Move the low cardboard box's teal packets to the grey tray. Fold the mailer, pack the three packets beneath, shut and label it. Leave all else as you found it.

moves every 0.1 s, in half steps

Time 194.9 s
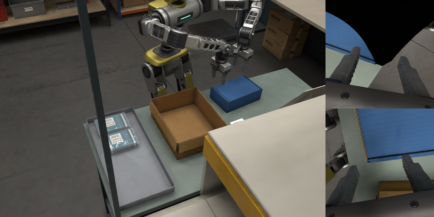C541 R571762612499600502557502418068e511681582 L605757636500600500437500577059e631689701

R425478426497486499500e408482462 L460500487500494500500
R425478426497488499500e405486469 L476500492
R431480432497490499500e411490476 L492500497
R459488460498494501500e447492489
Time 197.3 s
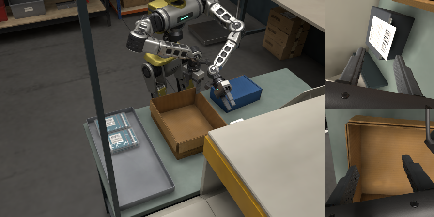C541 R535757585500600500565499424068e467680574 L585768558539544419481590540044e598710656

hold
hold
hold
hold
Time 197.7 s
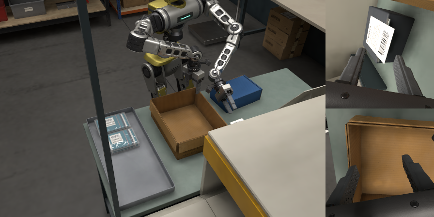C541 R535757585500600500565500424068e467680574 L586769556539544419481590540044e597711656

hold
L516518469
L529534440
L526534441
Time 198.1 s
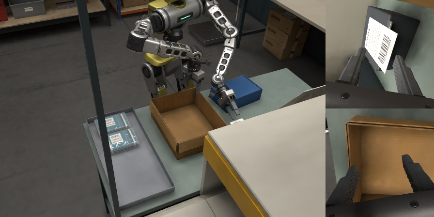C541 R535757585500600500565500424068e467680574 L590774548539544419481590540044e591715654

L519522459
L509510479499500498500
L503504494
hold
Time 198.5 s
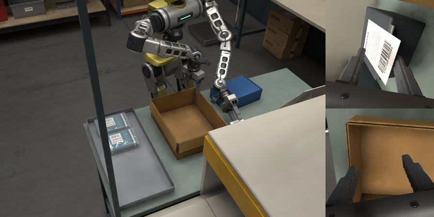C541 R535757585500600500565500424068e467680574 L592776544539544419482590540044e583720652

hold
L500500500500500500460
L500500500500500500460
L500500500500500500470
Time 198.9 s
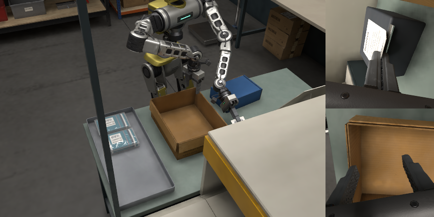C541 R535757585500600500565500424068e467680574 L592776544539544419481590540000e583720652

hold
hold
hold
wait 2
L503480496
